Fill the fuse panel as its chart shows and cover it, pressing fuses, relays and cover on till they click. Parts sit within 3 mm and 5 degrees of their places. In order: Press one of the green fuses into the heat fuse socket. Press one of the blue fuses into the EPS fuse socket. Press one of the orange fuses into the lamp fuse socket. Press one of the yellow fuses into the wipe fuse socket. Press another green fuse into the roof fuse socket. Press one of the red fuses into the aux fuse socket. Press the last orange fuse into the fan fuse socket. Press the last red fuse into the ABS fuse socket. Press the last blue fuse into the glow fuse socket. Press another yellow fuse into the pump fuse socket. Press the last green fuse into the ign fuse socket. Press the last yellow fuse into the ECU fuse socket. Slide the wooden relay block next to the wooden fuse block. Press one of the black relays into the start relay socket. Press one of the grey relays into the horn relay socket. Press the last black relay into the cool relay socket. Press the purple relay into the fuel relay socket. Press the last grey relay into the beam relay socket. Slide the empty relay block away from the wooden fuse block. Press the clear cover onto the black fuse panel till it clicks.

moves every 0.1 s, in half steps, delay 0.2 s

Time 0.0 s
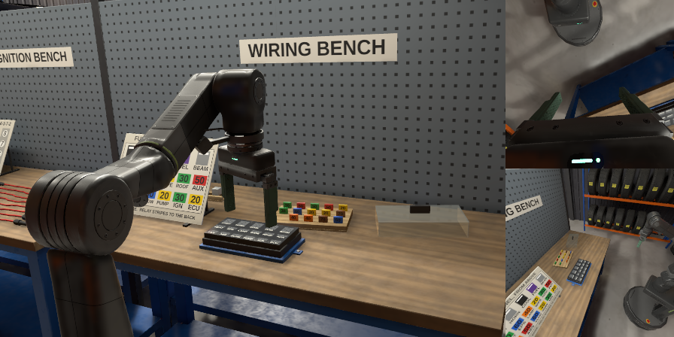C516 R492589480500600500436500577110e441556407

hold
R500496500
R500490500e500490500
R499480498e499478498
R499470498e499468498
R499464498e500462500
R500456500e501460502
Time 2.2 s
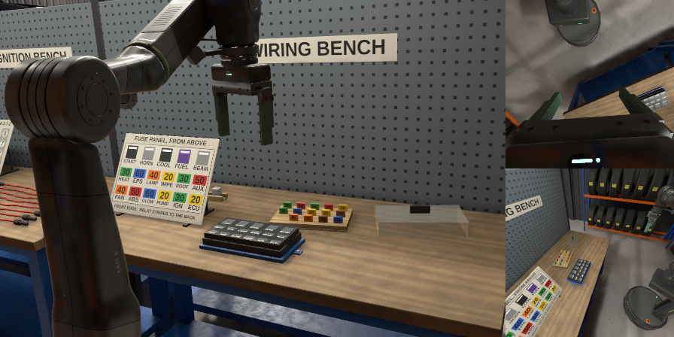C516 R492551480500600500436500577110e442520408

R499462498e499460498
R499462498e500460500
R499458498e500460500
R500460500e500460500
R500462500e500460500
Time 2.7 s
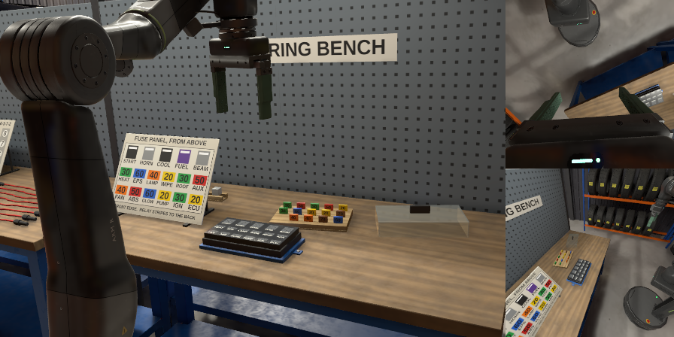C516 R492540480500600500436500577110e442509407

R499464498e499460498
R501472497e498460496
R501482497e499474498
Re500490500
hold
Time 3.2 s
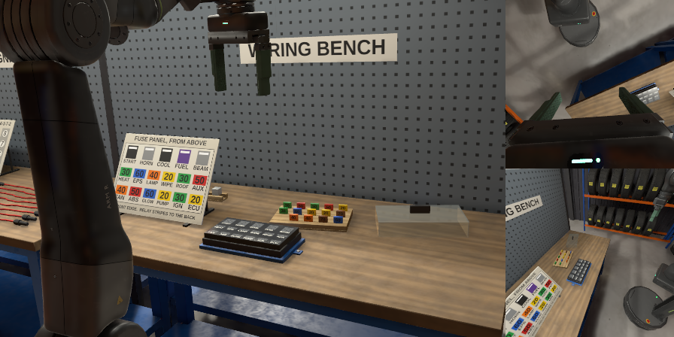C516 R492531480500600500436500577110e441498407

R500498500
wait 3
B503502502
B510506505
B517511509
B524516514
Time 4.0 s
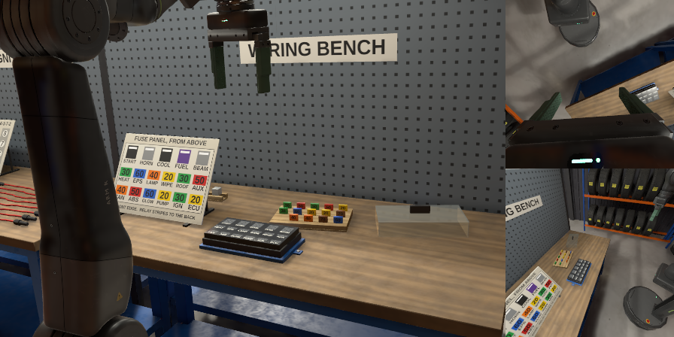C516 R492530480500600500436500577110e442497408

B531520518
B538524520
B543528523
B547531526
B550533529
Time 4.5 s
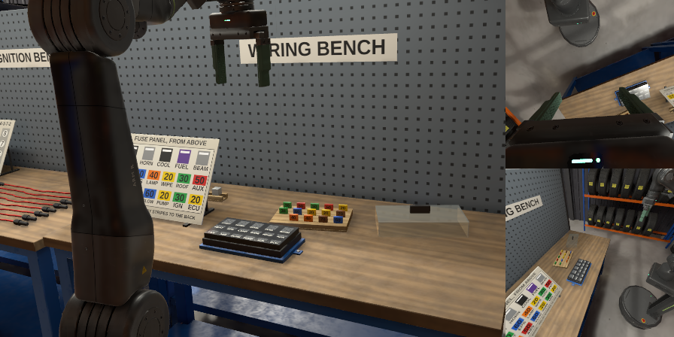C516 R492530503500600500431500573110e446497425

B553535531
B556537531
B557538532
B557538532
B556538532
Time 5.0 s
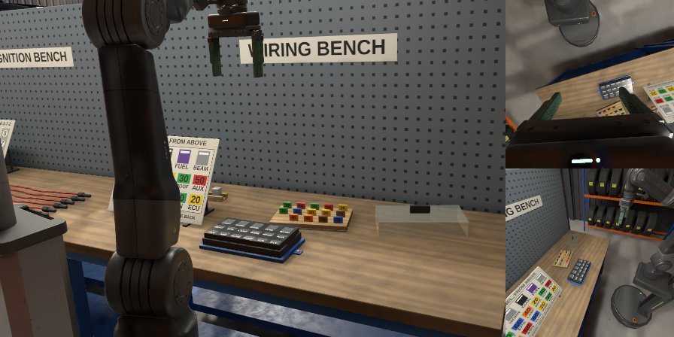C516 R488530544500600500423500564110e451497460

B555537531
B552534529
B549532527
B544529525
B539526522
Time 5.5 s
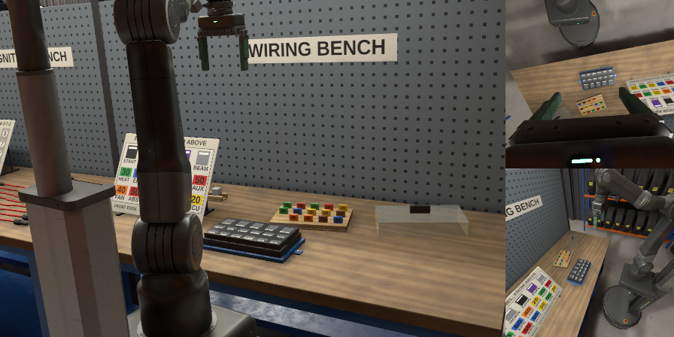C516 R479530586500600500416500555110e452497498

B534522519
B528517515
B520513512
B513508508
B506504503
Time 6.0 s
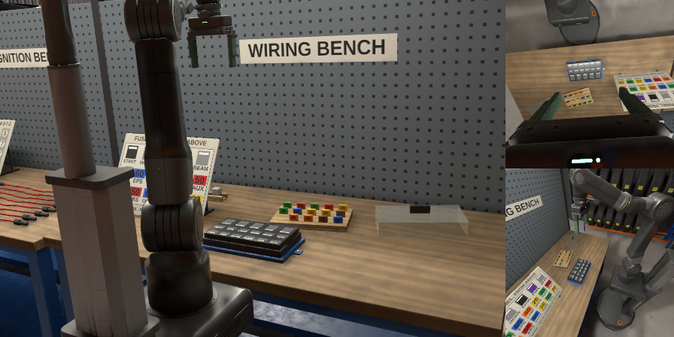C516 R471530611500600499412500548110e450497523

hold
hold
hold
hold
E499501
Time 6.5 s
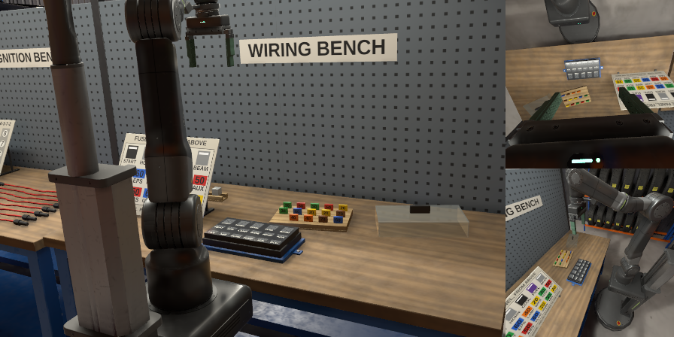C516 R469530614500600500412500547110e449497527

E488514
E466541
E442571
E428588
E432584
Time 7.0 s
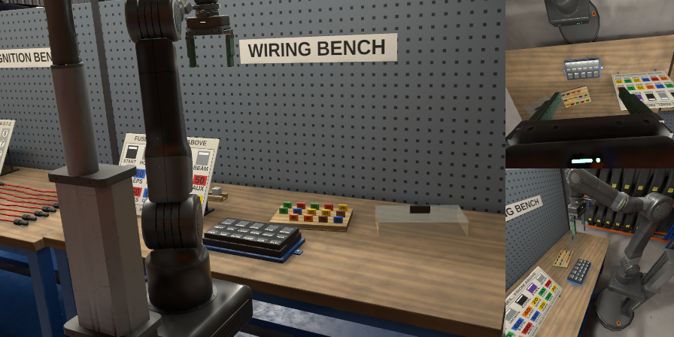C516 R469530614500600500412500547110e449497527

E452559
hold
hold
hold
hold
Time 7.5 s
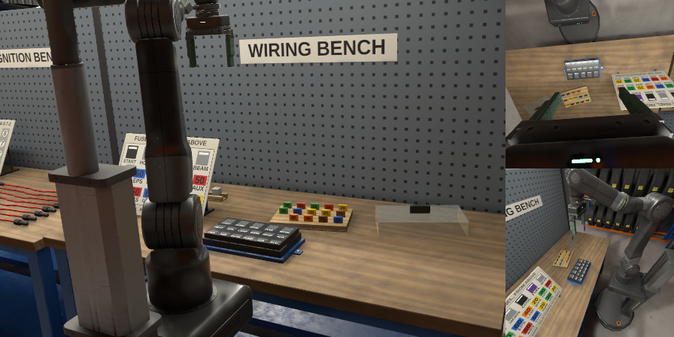C516 R469530614500600500412500547110e449497527

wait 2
R508518508500506500496
R517540519500514500489
R528564530500522500500
R533582538502528499492
R537590541500532500500
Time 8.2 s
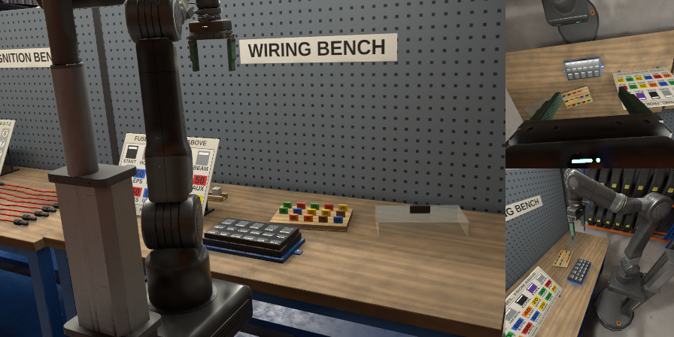C516 R471535616500600500415500552099e450497529

R537590543500532500492
R537590543502532499500
R537590541502532499492
R537590541502532499500
R537590543502530499492
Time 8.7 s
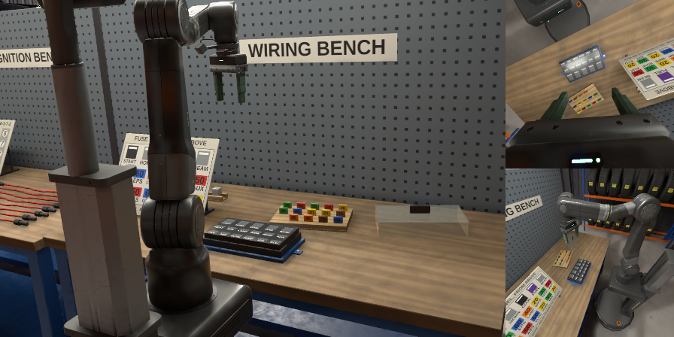C516 R481559628500600500433500575083e452498540

R537590543500530500500
R536590544500532500492
R537590541502532499500
R537590541502532499492
R537588541502532499500
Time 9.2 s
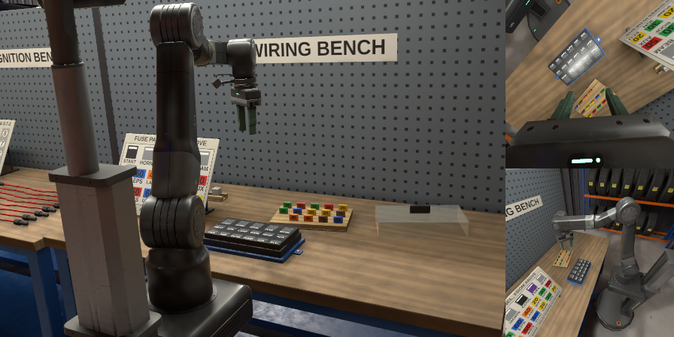C516 R491585640499600499459500591059e457503558

R537588541502532499492
R537588541501530497500
R537590541499530498493
R535590542502532499500
R535590542502532499491
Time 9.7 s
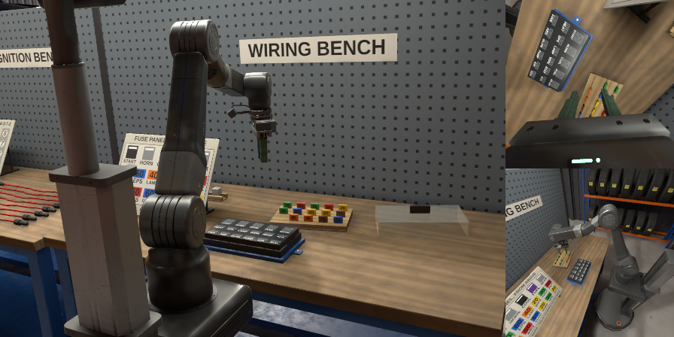C516 R502610652500600500488500599043e464513577

R534586540502534499500
R533584538502534499495
R531578533502528499500
R523570525502520499500
R513558516502510499500
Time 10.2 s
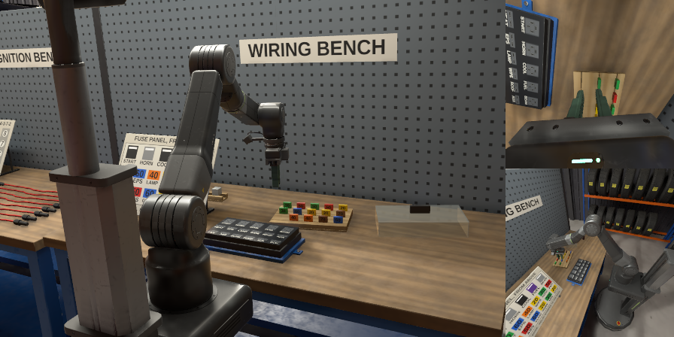C516 R512635664500600499520501598022e472529595

R508546508
R503526503
R502508499500500500500
R499498498
hold
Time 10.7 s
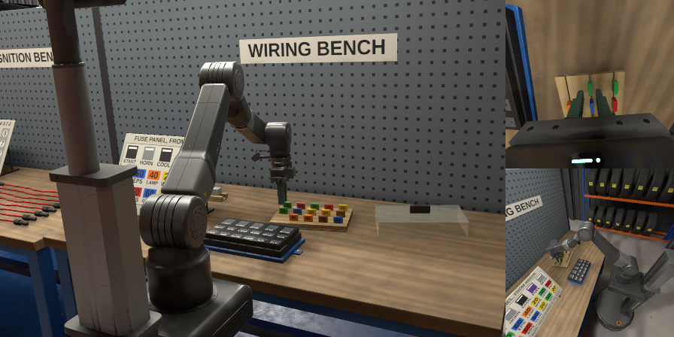C516 R516650669500600500529500596022e476539603

hold
hold
R498496496
hold
hold
R501498497
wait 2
R504508498
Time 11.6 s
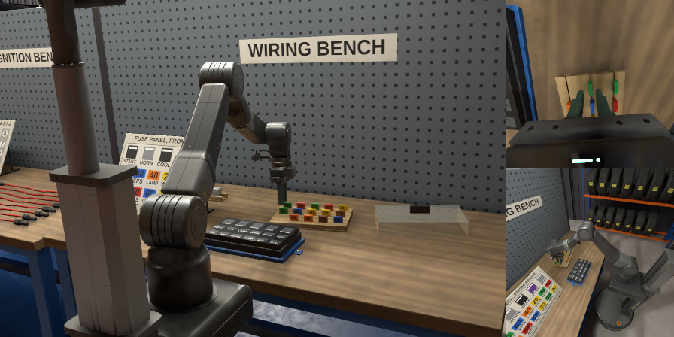C516 R516650668500600500530500596022e476539603

R506520500
R506528500
R504530498
R502530499
R501528497
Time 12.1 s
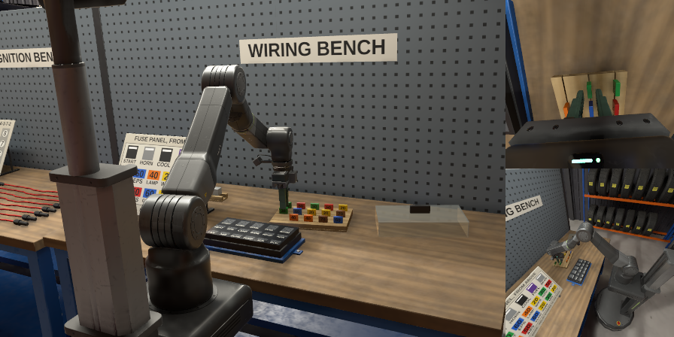C516 R517655669500600500530500596022e477541604

R501518497
R499506498
hold
R499498498500500500478
hold
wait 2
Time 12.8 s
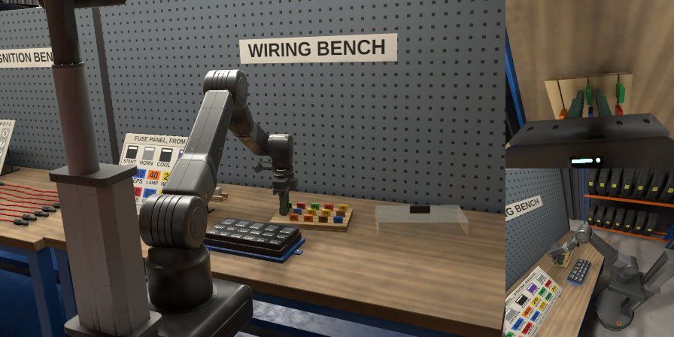C516 R517660669500600500530500596022e478544606

hold
hold
R499488498
R499468498
R498444496
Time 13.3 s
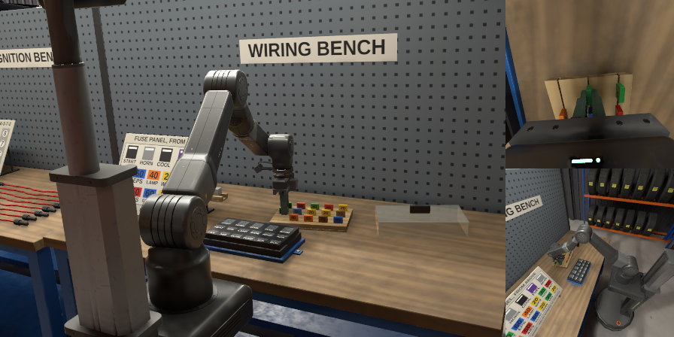C516 R517660669500600500530500596008e478545606

R492420492
R474418480500502500500
R448440459500506500500
R429466445500508500500
R420484438500508500500
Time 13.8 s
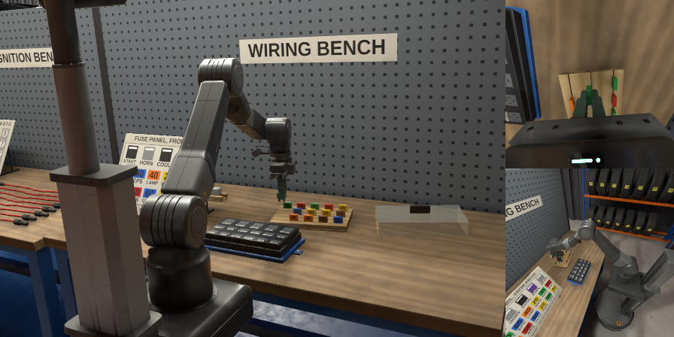C516 R514644667500600500530500595008e475535600

R417494437501510502500
R417496437501510502500
R417496435498508501500
R415496436498508501500
R415496436500510500500
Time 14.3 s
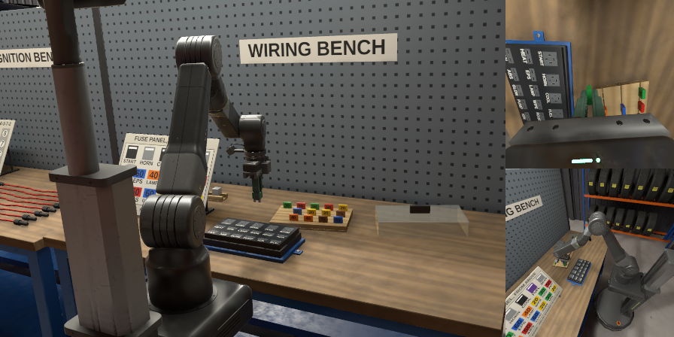C516 R493640651500600501538499592008e463520587

R417496437500510500500
R426502442499508503500
R441512451499506503500
R460524467500504500500
R481536486500502500500
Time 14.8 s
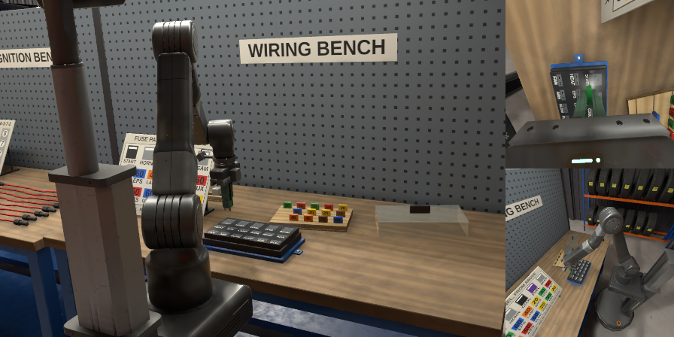C516 R470639634500600500546500589008e451511575

R497532497
hold
R501500497
hold
hold
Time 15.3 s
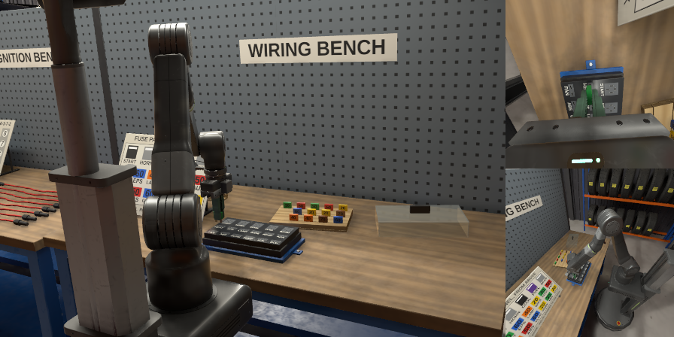C516 R465646630500600500548500588008e449513578

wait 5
R505506496
R509510496
R506508498
hold
hold
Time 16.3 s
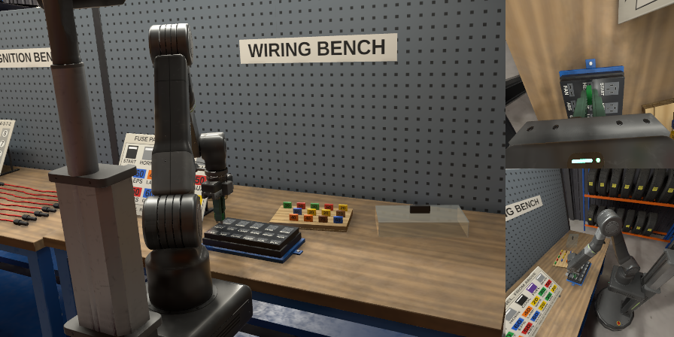C516 R466648629500600500548500588008e449513579

R501498497
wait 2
R501504497
R501510497
R501514497
R499516498
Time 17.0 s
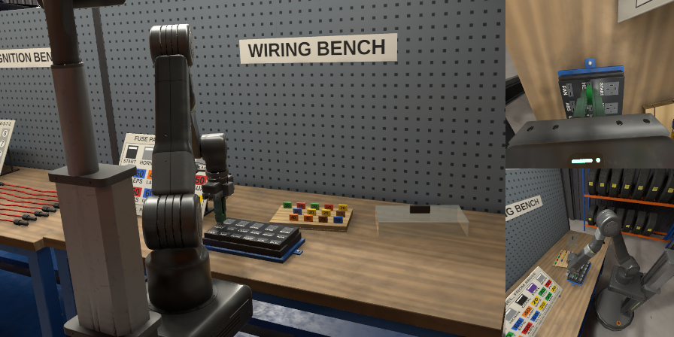C516 R466648629500600500548500588008e449514580

R499518498
R499520498
R499518498
R499518498
R499502498
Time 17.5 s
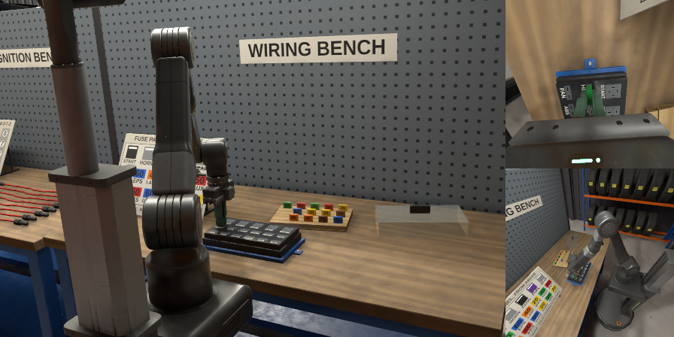C516 R466652629500600500548500588008e449515582

R499494498
R499492498
hold
hold
R499492498501500502512
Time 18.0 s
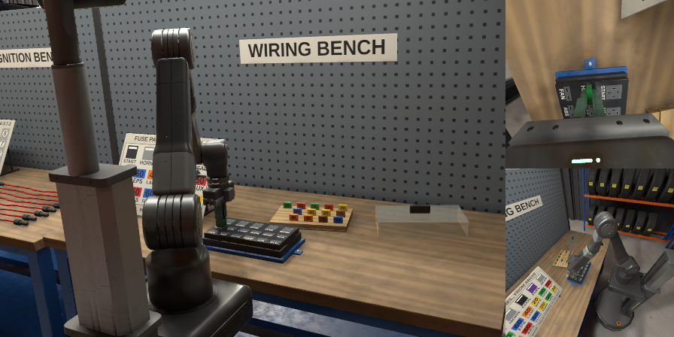C516 R466653629500600500548500588008e449516583

hold
hold
hold
hold
R501500497500500500500
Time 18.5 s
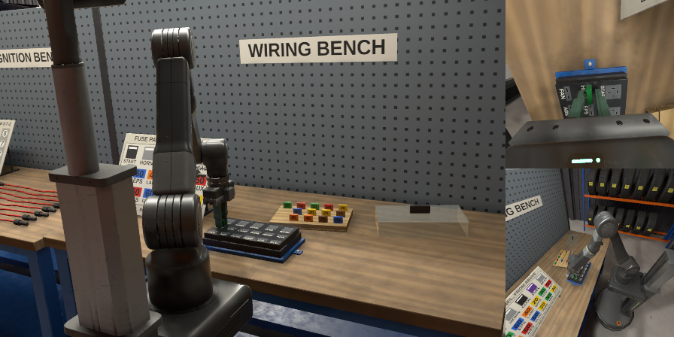C516 R466652630500600500548500588020e450515582

R501488497
R500466496
R516454506500498500500
R547456524500496500500
R573472541500494500500
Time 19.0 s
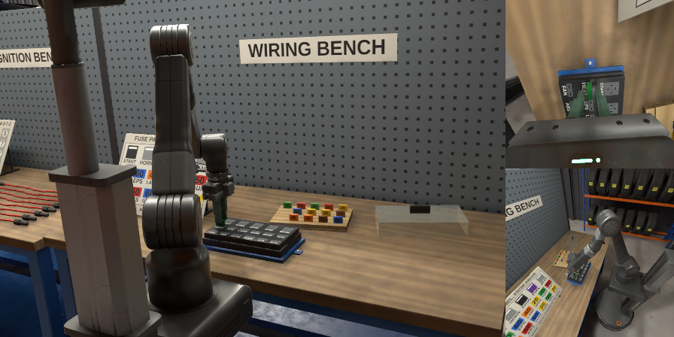C516 R466647630500600500548500588020e449513579

R588490550500492500500
R593500552500492500500
R595502551499492498500
R595502551501490497500
R593504552502490499500
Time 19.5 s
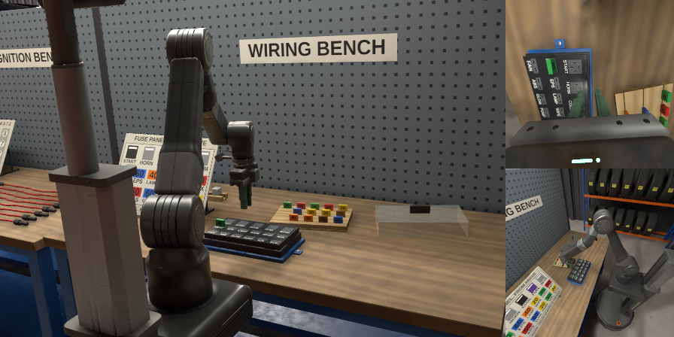C516 R488642642499600500542501591020e460516583

R592502550500492500500
R593502552500492500500
R591506553502492499503
R590514549501492497500
R570526538501492497500
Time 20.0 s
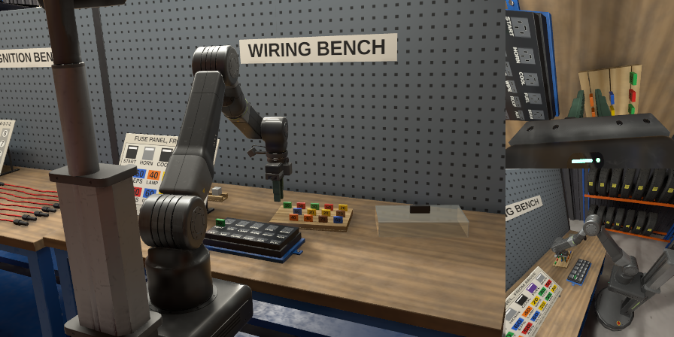C516 R514643658499600500534501594020e474528593

R539536521
R514532507
R503514501
hold
hold
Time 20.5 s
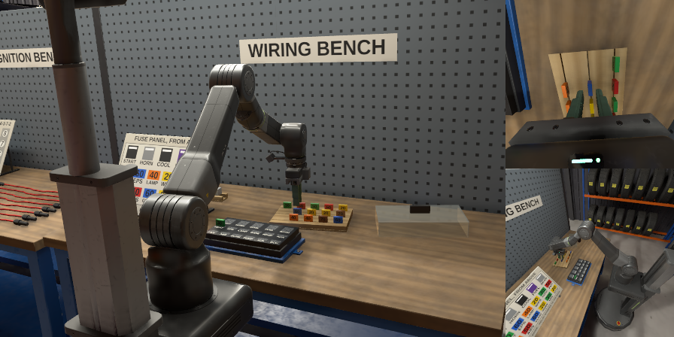C516 R527651665500600500529500596023e483540601

hold
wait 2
R499514498
R499530498
R499536498
R500532500500502500500
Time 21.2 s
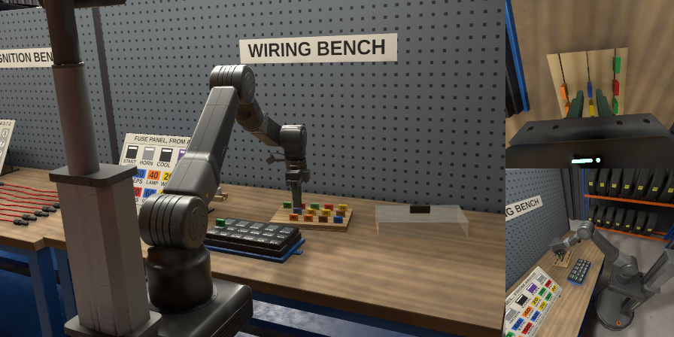C516 R527653665500600500530500596023e483541602

R499518498
R499504498
hold
R499498498500500500477
hold
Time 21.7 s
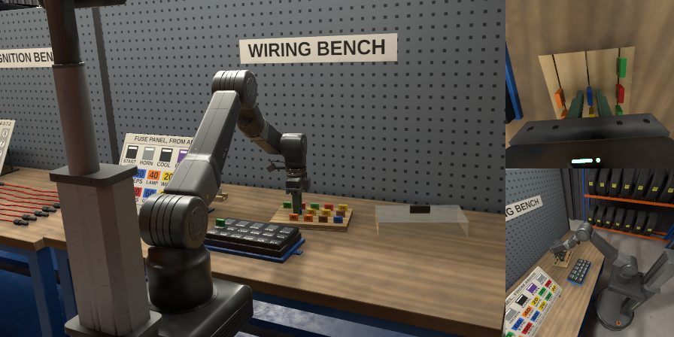C516 R527659665500600500530500595023e484545604

hold
hold
hold
hold
R499494498
R499478498
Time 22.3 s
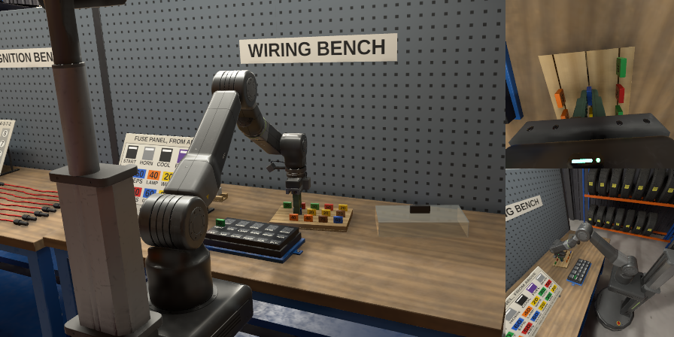C516 R527659665500600500530500595008e484545604

R499456498
R493430494
R483414485
R458430466500504500500
R432458446500508500500
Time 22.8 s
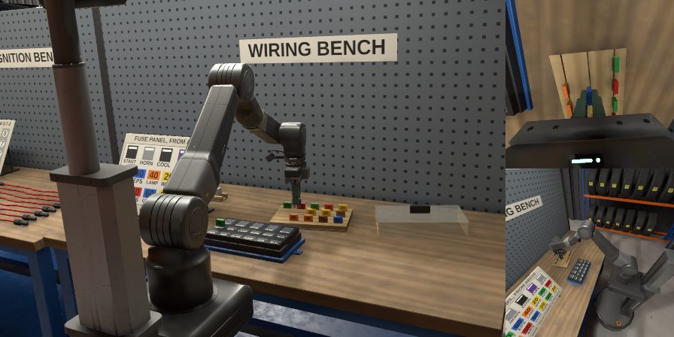C516 R526648664500600500530500595008e482540601

R417480437500508500500
R415492436498508501500
R416496433499510503500
R416496433501510502500
R416496433500508500500
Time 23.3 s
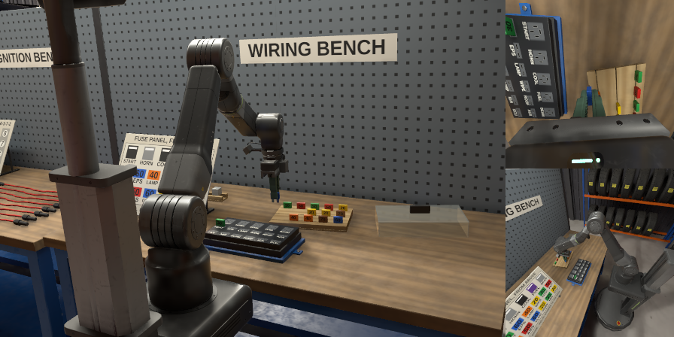C516 R507639649500600500537500593008e471523589

R414496434500508500500
R415498436498510501500
R419500436498510501500
R435510447501506502500
R453522461501504502500
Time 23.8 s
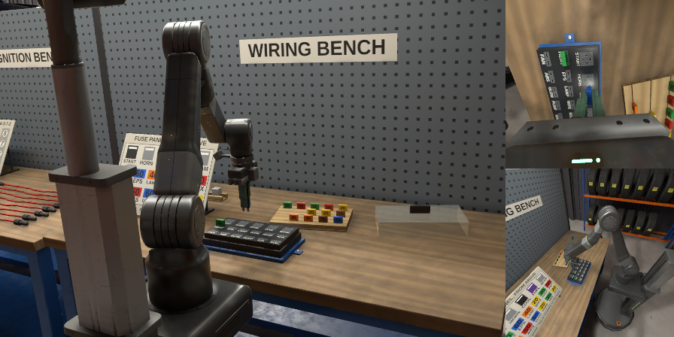C516 R483639632501600500545500589008e459512576

R474534480
R492540492
R499526498
hold
hold
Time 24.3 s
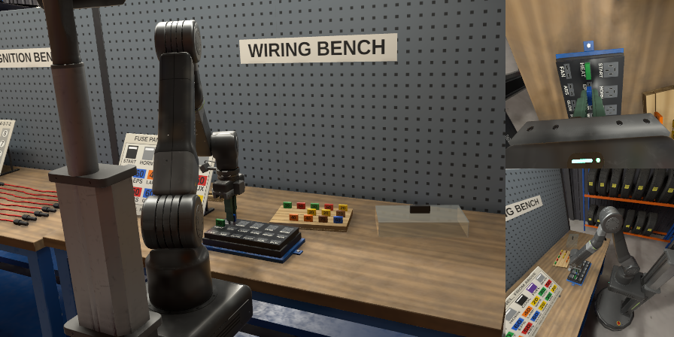C516 R474647625500600500548500588008e454511576

R501500497
R501504497
R501506497
R501508497
R499512498
